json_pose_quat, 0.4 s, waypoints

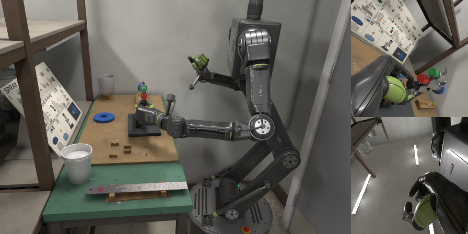R 289 -52 306, 64 30 70, -51 85 10, 5, tips 18 33 106, 18 62 108, 7 44 74, -10 40 66, -21 39 59. L 457 248 148, 26 -97 1, -97 -26 1, 6, tips 12 -32 125, 17 -62 126, 7 -45 69, -10 -41 62, -21 -40 56. Base. Camera 242 1243 534, 7 -91 -40, -99 -10 4
{"right": {"position": [0.289, -0.052, 0.306], "rotation": [0.884, -0.057, 0.381, 0.264], "gripper": 0.005, "thumb": [0.018, 0.033, 0.106], "index": [0.018, 0.062, 0.108], "middle": [0.007, 0.044, 0.074], "ring": [-0.010, 0.040, 0.066], "little": [-0.021, 0.039, 0.059]}, "left": {"position": [0.457, 0.248, 0.148], "rotation": [0.434, 0.562, -0.426, 0.561], "gripper": 0.006, "thumb": [0.012, -0.032, 0.125], "index": [0.017, -0.062, 0.126], "middle": [0.007, -0.045, 0.069], "ring": [-0.010, -0.041, 0.062], "little": [-0.021, -0.040, 0.056]}, "base": [0.000, 0.000, 0.000]}

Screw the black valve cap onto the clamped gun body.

{"right": {"position": [0.289, -0.051, 0.306], "little": [-0.021, 0.039, 0.060]}, "left": {"position": [0.457, 0.248, 0.147], "gripper": 0.000, "thumb": [0.008, -0.046, 0.123], "index": [0.023, -0.048, 0.123], "middle": [0.007, -0.045, 0.068], "ring": [-0.010, -0.041, 0.061]}}
